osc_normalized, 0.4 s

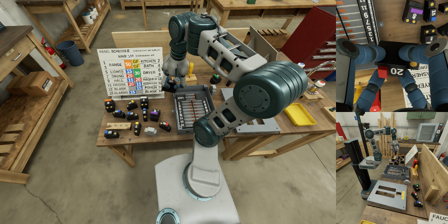R 468 57 309, 16 8 -98, 81 56 18, 34, tips 0 -26 156, 27 0 156, 0 27 156, -27 0 156. Base. Head -9 55. Camera 10 152 736, 56 -9 -82, -16 -99 0

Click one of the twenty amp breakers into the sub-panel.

[-0.099, -0.431, -0.426, -0.174, 0.623, -0.158, 0.76, 0.000, 0.000, 0.000, 0.000, 0.000, 0.000, 0.000, 0.000, 0.000, 0.000, 0.000, 0.000, 0.000, 0.000, 0.000, 0.000, 0.000]
